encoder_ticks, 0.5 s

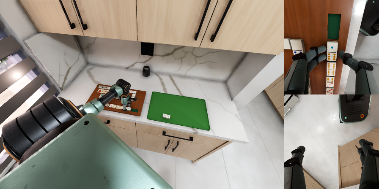R joints -34 7 140 0 -106 -83, 228 -271 119, 0 -10 -100, 5 99 -10, 126, tips 0 -75 146, 12 74 147, -12 74 147. L joints 1 36 86 37 -87 26, 417 460 43, 0 0 -100, -88 -47 0, 29, tips 0 24 146, 12 -21 147, -12 -21 147. Torso joints 945. Base. Head 40 50. Camera 111 51 783, 49 42 -76, 64 -77 0
1660,2123,3644,2045,839,1100,126,0,-75,146,12,74,147,-12,74,147,2055,2463,3024,2466,1058,2341,29,0,24,146,12,-21,147,-12,-21,147,945,0,0,2048,2504,2614

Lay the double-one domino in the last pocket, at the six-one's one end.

1660,2125,3644,2047,839,1102,126,0,-75,146,12,74,147,-12,74,147,2088,2418,3065,2420,991,2359,43,0,31,146,12,-30,147,-12,-29,147,945,0,0,2048,2502,2614
